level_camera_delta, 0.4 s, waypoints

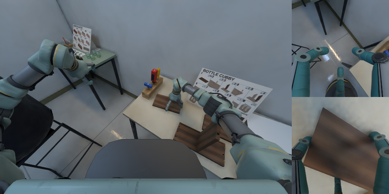R 230 676 504, 2 100 0, -93 2 36, 142, tips 0 -77 147, 76 33 144, -75 32 145. L -336 347 471, -10 80 60, 65 -41 65, 64, tips 0 40 146, 35 -20 146, -35 -20 147. Base. Head 0 49. Camera 687, 0 75 66, 100 0 0

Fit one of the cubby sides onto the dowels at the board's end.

R497458500500500502487t500516503i459488506m542490506 L500413501500500500501t500500500i500500500m500500500 B500500500
